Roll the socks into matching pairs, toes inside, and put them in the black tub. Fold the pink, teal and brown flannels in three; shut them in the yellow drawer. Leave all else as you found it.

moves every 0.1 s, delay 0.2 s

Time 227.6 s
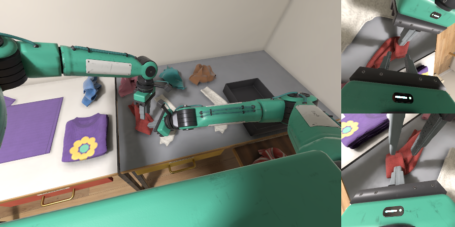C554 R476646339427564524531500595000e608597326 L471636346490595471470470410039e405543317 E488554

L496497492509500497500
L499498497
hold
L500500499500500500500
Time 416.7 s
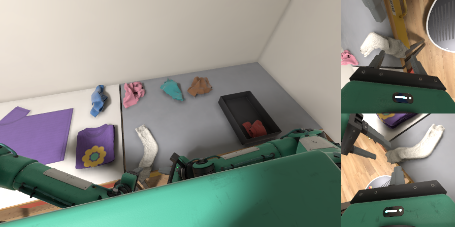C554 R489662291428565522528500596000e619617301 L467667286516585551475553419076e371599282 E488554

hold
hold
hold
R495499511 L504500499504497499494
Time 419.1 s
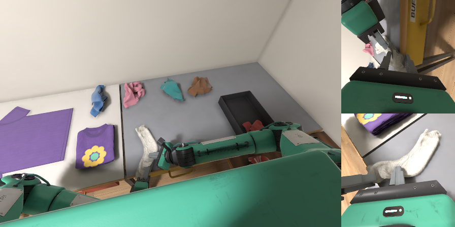C554 R475674313427564523530500596000e606619311 L476676295509553584494585447040e383625267 E488554

hold
L499499498500500500495
L499499497
L500499497
L500498497500500500495
L500499497
L500500497500500500495
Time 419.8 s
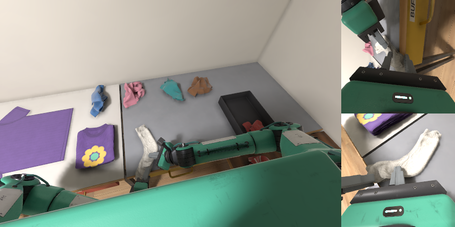C554 R475674313427564523530500596000e606619311 L475676294509553584494585447035e382625266 E488554

L500501498
L500501498501500500495
hold
L500499499500500500495
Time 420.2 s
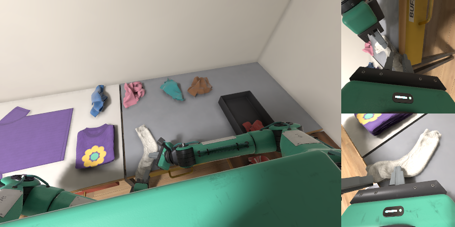C554 R475674313427564523530500596000e606619311 L475676293509553584494585447025e382625266 E488554

hold
L500499500500500500495
hold
L500500499500500500497
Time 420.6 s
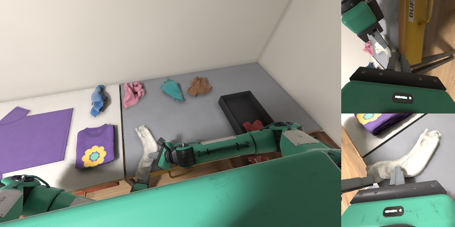C554 R475674313427564523530500596000e606619311 L475676293509553584494585447015e382625266 E488554

hold
L500500499500500500497
hold
hold
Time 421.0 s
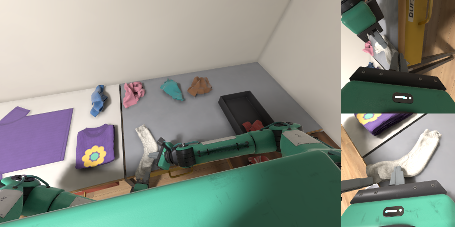C554 R475674313427564523530500596000e606619311 L475676293509553584494585447004e382625266 E488554

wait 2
L497499498500503500505
L494499496500505500500
L493499495500506500500e487487503
L493499495500506500500
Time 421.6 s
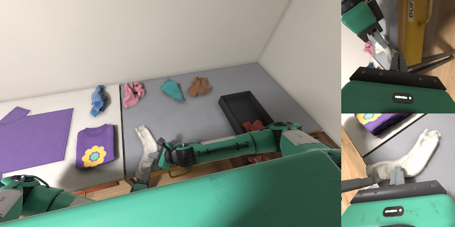C554 R475674313427564523530500596000e606619311 L475676293510553584493585447004e381624266 E488554

L494499496500506500500e486488497
L494499495500506500500e484490491
L494499495500507500500e484491489
L493500495500507500500e484491489
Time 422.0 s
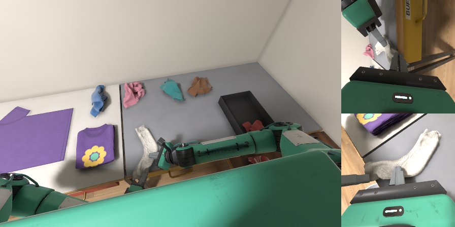C554 R475674313427564523530500596000e606619311 L472676291518553583489585448004e376620265 E488554

L493499496500506500500e485490489
L494499496500506500500e485490488
L494499495500506500500e486490488
L494499495500506500500e487490489
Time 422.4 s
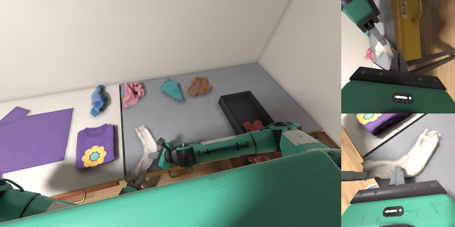C554 R475674313427564523530500596000e606619311 L469675289526553581484585450004e369615261 E488554

hold
hold
hold
hold
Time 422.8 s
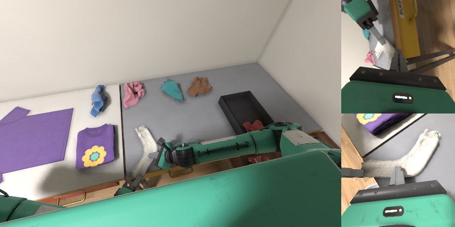C554 R475674313427564523530500596000e606619311 L467675288532553578480585451003e364612256 E488554

L500499499500500500510
L500498500500500500509
L501497502500500500521
L501497502
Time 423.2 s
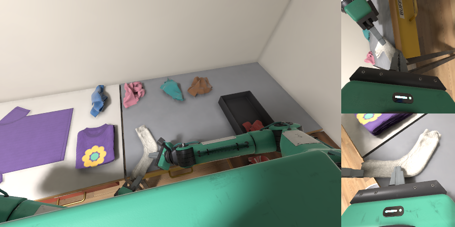C554 R475674313427564523530500596000e606619311 L467675288532553578480585450012e364612256 E488554

L501497501501500500515
R504498498 L500496499501499500500
R507493497 L499496498500498500511
R509489495500500500500 L499496498500497500500
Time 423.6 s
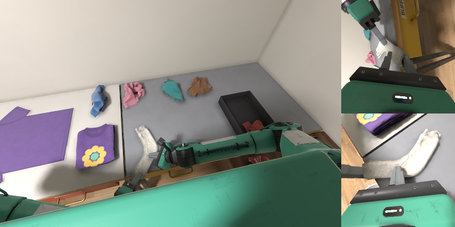C554 R475674313427564523530500596000e606619311 L467674289532553579480585451036e364612257 E488554

R510486492 L499496497500497500512
R510487490 L498495496500497500500
R508489489 L497495495500497500511
R508492487 L496496494500497500500
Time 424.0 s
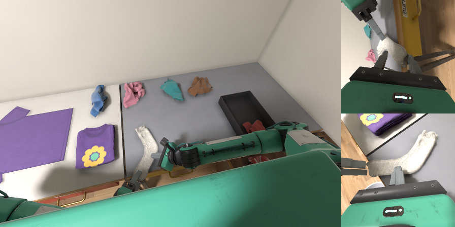C554 R479669311427564523530500595000e610617310 L467673288529553580482585450059e364613256 E488554

R508492486e507497497 L497496494500497500500
R508492484 L498497496
R508493482
R509494479
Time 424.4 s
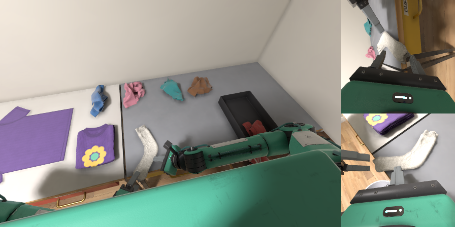C554 R483666306427564523530500595000e613616308 L465671286525553581485585449070e364613254 E488554

R508494477
R508495476
R507497477
R504498484
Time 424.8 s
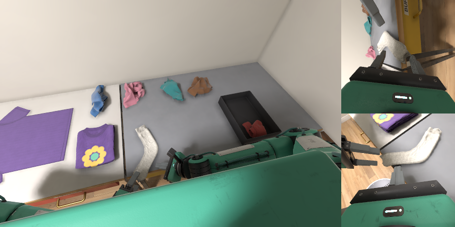C554 R486663297427564523530500595000e616617304 L465671286525553581485585449070e364613253 E488554

hold
hold
hold
hold
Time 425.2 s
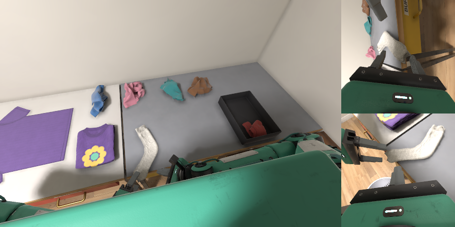C554 R487662292427564523530500595000e618619300 L465671286525553581485585449070e364613253 E488554

L501503499500500500503
L501508499500500500504
L500509500
L500509501
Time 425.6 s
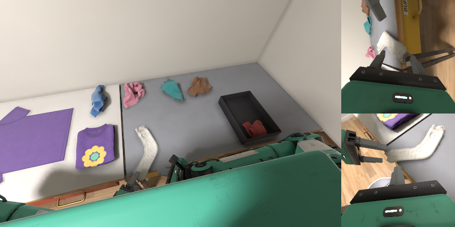C554 R487662292427564523530500595000e618619300 L465672286525553581485585449074e364613253 E488554

L501508501
L501508502500500500504
L502507504
L503506506e504501508
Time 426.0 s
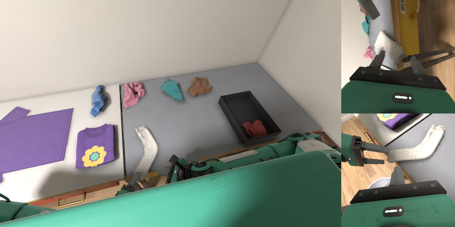C554 R487662292427564523530500595000e618619300 L465676286525553581485585449078e365615253 E488554

L503506508
L503504509
L503501508
L503500507
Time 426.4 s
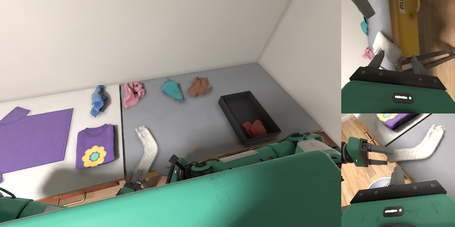C554 R487662292427564523530500595000e618619300 L466679290525553581485585449078e367616255 E488554

L502499507
L502498507
L502497506
L502497505
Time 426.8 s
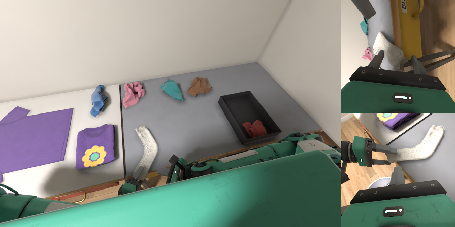C554 R487662292427564523530500595000e618619300 L467679293525553581485585449078e368616257 E488554

L501497502
hold
hold
hold
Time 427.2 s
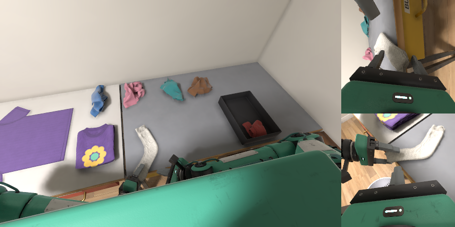C554 R487662292427564523530500595000e618619300 L468678295525553581485585449078e368615259 E488554

L501498499500500500491
L501497499500500500484
L501496498
L500496497500500500492
L500496497
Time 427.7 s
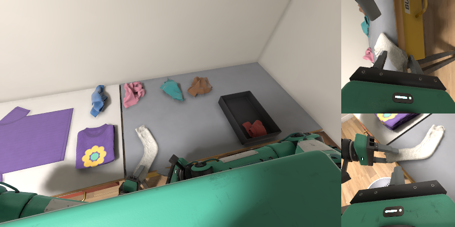C554 R487662292427564523530500595000e618619300 L468678295525553581485585449062e368615259 E488554

L500493497501500500491
L499492496
R501499498 L499489496502500500491
L499488495
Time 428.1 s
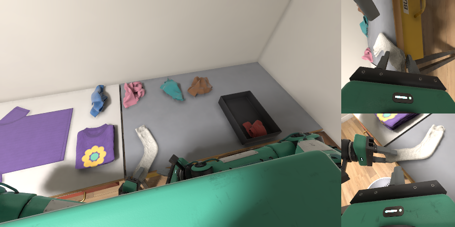C554 R487662292427564523530500595000e618619300 L468678294525554580485584448049e368615258 E488554

L499485495502500501490
hold
L499482495503500501490
L499482495504499501490
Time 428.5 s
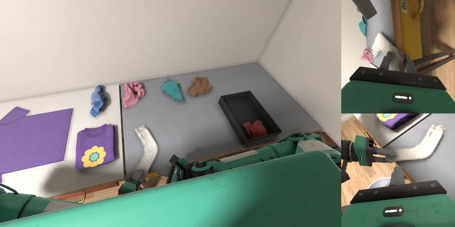C554 R488662291427564523530500595000e618619299 L468679292526555579485583447039e368615256 E488554

L499480495504499501490e498496502
L499480495504500501490
L499480495504500501490
L499480495504499501490
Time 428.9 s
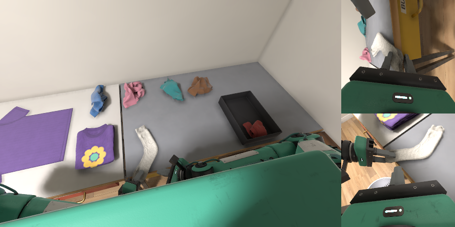C554 R488662291427564523530500595000e618619298 L468680292526556579485583446034e368615257 E488554

L499480495504499501490
hold
hold
L499483495
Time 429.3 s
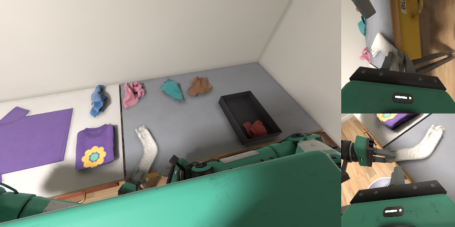C554 R488662291427564523530500595000e618619298 L468680292526555579486583446033e368615257 E488554

L499486495504500502512
L499488495
L499491495502499502523
hold
L500502501501500501500
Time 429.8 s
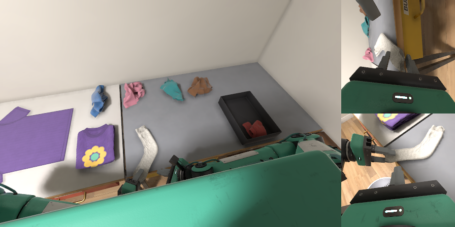C554 R488663291427564523530500595000e618619300 L467677292526553581485585449055e367615258 E488554

hold
L500498499
hold
hold
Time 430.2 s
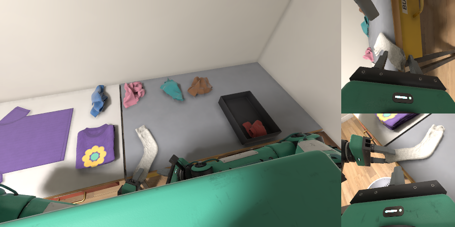C554 R488663292427564523530500595000e618619300 L467678292525553581484585449058e368616257 E488554

hold
hold
L500497499500500500494
L500495499500500500488
L500495498
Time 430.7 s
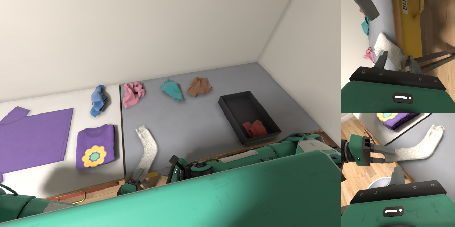C554 R488663292427564523530500595000e618619300 L467677292525553581484585449058e367615257 E488554

L500495498500500500493
L500496498
L499496498500500500493
hold
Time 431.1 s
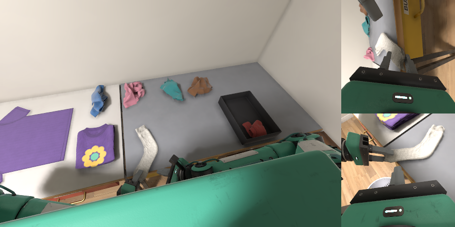C554 R488663292427564523530500595000e618619300 L467676292525553581484585449039e367615257 E488554

L500497498
L500498498500500500494
L500498498
L500498499500500500494
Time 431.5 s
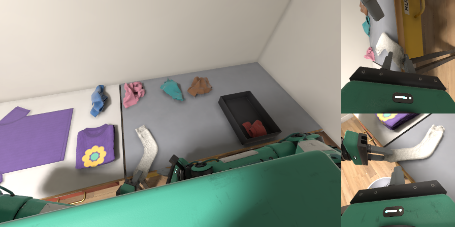C554 R488663292427564523530500595000e618619300 L467675291525553581484585449032e366615257 E488554

hold
hold
hold
L501499500500500500496
hold
